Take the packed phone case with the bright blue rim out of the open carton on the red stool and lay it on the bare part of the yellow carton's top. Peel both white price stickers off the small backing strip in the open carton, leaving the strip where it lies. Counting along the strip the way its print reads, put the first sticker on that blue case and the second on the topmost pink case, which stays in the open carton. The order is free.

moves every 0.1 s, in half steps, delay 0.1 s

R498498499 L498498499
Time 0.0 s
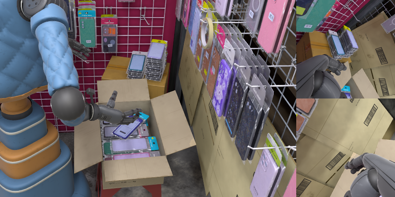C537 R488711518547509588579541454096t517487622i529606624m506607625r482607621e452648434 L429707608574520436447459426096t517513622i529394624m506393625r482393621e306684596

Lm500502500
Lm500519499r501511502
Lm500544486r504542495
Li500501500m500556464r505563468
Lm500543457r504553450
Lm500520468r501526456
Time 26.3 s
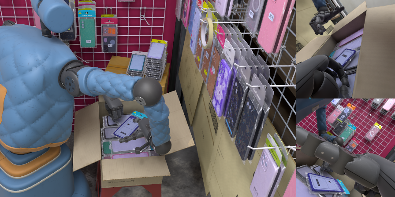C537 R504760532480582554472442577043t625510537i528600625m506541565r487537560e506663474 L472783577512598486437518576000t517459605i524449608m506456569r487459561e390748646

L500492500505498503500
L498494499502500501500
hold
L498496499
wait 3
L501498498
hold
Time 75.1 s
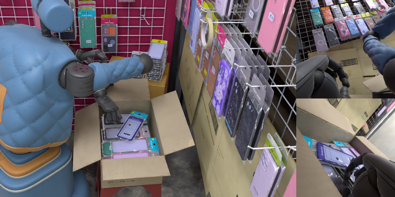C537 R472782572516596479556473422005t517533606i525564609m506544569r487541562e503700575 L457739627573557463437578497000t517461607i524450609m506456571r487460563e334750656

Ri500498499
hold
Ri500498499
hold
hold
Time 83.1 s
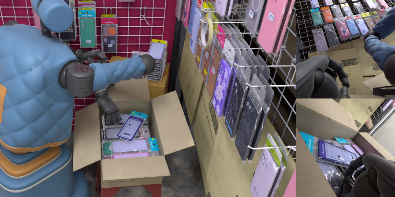C537 R472783572511598485557481420000t518541606i524553607m506544564r486543557e506699573 L457739627573557463437578497000t517461607i524450609m506456571r487460563e334750656

R502496494505500505500
R502492494505500505500t500501500i500499500
R503490495505500503500t500502500m500500501r500499501
R504492493505502503500i500498499
R507494487505502503500i500498499m500501500r500499500
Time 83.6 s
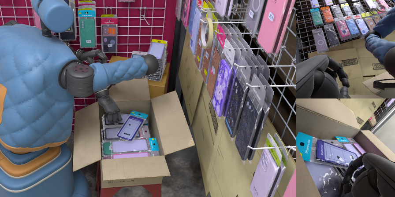C537 R473781571507599490558488419000t517541606i524552607m506544564r486543557e509697570 L457739627573558463437578497000t517461607i524450609m506456571r487460563e334750656

R508496486505502503500t501503499r500500499
R504498491m500500499r500501499
hold
Ri500497499
hold
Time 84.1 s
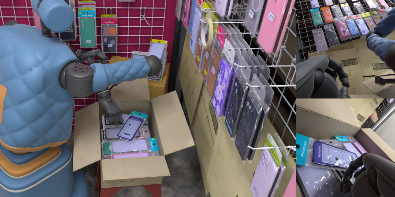C537 R474781569505600493557491418000t518542606i524552607m506545564r486543556e511696566 L457739627573558463437578497000t517461607i524450609m506456571r487460563e334750655

hold
R503498495502498501500
R507498489501496502500
R507496487503496503500
R507496489
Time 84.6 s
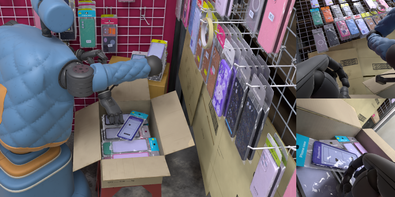C537 R475781568504600494558492419000t517541606i524552608m506545564r486543556e512695565 L457739627573558463437578497000t517461607i524450609m506456571r487460563e334750655

R504498493502498501500
R501498496
hold
hold
R498498501
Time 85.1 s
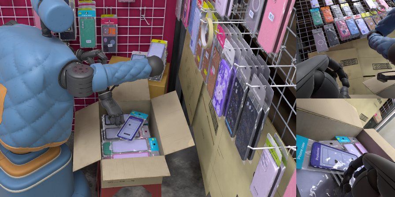C537 R476781567504600495559494420000t517541606i524552608m506545564r486543556e514694563 L457739627573558463437578497000t517461607i524450609m506456571r487460563e334750656

R495498505t500497500i500502500m500500502r500499502
R494500507t500488502i501512501m500499507r500497506
R494500507t500483502i502517501r500499506
R493498504t500485501i502517501m500500506r500498507
R493498504t500490500i501513500m500500506r500500506
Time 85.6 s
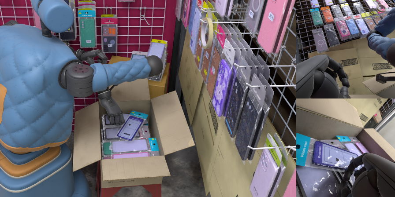C537 R475781569504600495559494420009t517529608i526565609m506544570r487541562e513695564 L457739627573558463437578497000t517461607i524450609m506456571r487460563e334750656

Ri501508500r500499504
hold
hold
Ri500500501
Rt500501500
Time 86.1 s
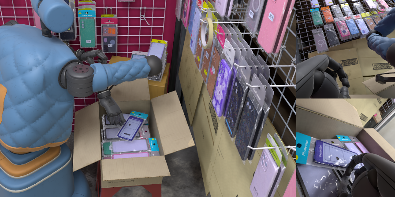C537 R474781569504600495559494420021t517522608i527575609m506544575r487540567e512695565 L457739627573558463437578497000t517461607i524450609m506456571r487460563e334750655

R500498500i500496500
R500498500500498500500i500495500
Rt500499500i500499500
R498498499500498500500t500504499i500496499m500500499r500500499
Rt501510496i500491496m500500497r500500497
